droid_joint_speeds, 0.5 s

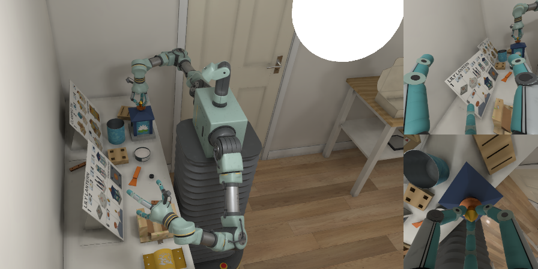R joints 42 88 -36 122 -129 119 -18, 323 -458 228, -2 -1 -100, -98 -19 2, 20, tips 0 -17 146, 16 9 146, -16 9 146. L joints 3 50 31 110 -82 88 -149, 421 342 368, 49 -87 -7, -84 -50 22, 142, tips 0 82 147, 71 -41 147, -71 -41 147. Torso joints 460. Base. Camera 534 1266 1491, -25 -72 -65, -96 26 9

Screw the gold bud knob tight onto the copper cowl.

[-0.10, 0.04, 0.07, -0.02, 0.10, -0.10, 1.96, 0.96, 0.000, -0.005, 0.002, 0.006, 0.003, 0.004, -0.006, 0.004, 0.004, 0.00, 0.00, 0.00, 0.00, 0.00, 0.00, 0.00, 0.00, 0.000, 0.000, 0.000, 0.000, 0.000, 0.000, 0.000, 0.000, 0.000, 0.000, 0.000, 0.000, 0.000]
